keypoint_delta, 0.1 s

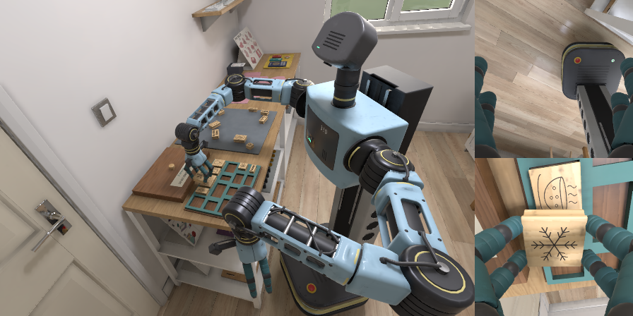R -243 693 743, 1 100 1, 89 -1 -46, 49, tips 18 -32 131, 19 33 131, -19 33 131, -19 -32 131. L -33 596 295, 0 100 0, -22 0 98, 112, tips 19 66 131, 19 -66 131, -19 -66 131, -19 66 131. Base. Camera 777, -8 64 77, 99 12 0

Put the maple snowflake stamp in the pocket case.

R485502436509499487487499509t500509498i500484497m500484497r500515497 L500500499500500501500501501 B500500500
